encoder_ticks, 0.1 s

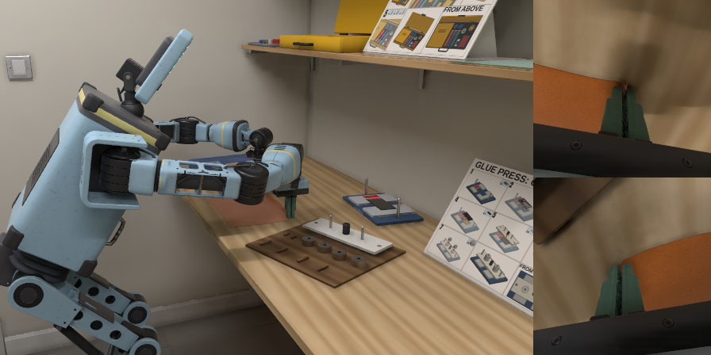R joints 113 14 -79 65 -103 94 -38, 625 -85 13, 0 0 -100, -100 3 0, 3. L joints 116 28 -85 74 -97 89 -46, 623 178 14, 1 -1 -100, 100 -3 1, 3. Torso joints 307. Base. Camera -28 -1552 613, 35 89 -28, 93 -36 0
3338,2203,1151,2791,878,3116,1614,3,3372,2363,1082,2889,950,3063,1525,3,307,0,0,2048

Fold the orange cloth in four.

3349,2225,1157,2851,882,3132,1655,6,3388,2385,1088,2942,951,3078,1556,6,307,0,0,2048
